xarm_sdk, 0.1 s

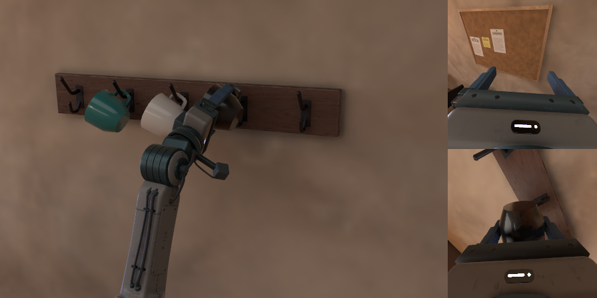R 740 -525 1668, 93 -16 34, 38 41 -83, 82. L 327 517 1610, 91 41 -7, 41 -91 -6, 110. Camera -342 -954 1917, 89 35 -28, 36 -93 -1
right.set_servo_cartesian([739.8, -525.1, 1668.2, -67.7, 26.3, -89.7])
right.set_gripper_position(636)
left.set_servo_cartesian([326.9, 516.7, 1610.5, -142.5, -84.8, -13.4])
left.set_gripper_position(850)

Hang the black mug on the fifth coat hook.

right.set_servo_cartesian([714.6, -528.1, 1698.0, -67.6, 26.4, -89.6])
right.set_gripper_position(559)
left.set_servo_cartesian([325.4, 516.5, 1610.8, -141.9, -84.9, -14.0])
